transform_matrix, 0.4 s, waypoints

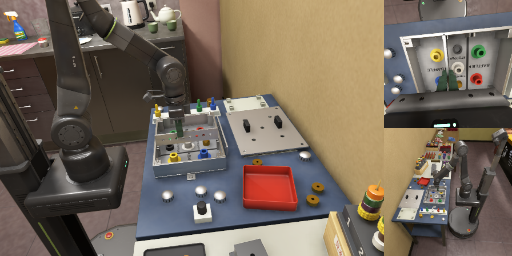R 398 23 94, 0 0 -100, 0 100 0, 4. Base. Camera 438 -750 608, 0 84 -54, 99 -7 -10
matrix: -1.000 0.001 -0.001 0.398 0.001 1.000 0.003 0.023 0.001 0.003 -1.000 0.094; gripper: 0.004
base: 0.000 0.000 0.000

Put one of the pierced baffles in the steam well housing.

matrix: -1.000 0.001 0.000 0.397 0.001 1.000 0.003 0.023 0.000 0.003 -1.000 0.086; gripper: 0.000
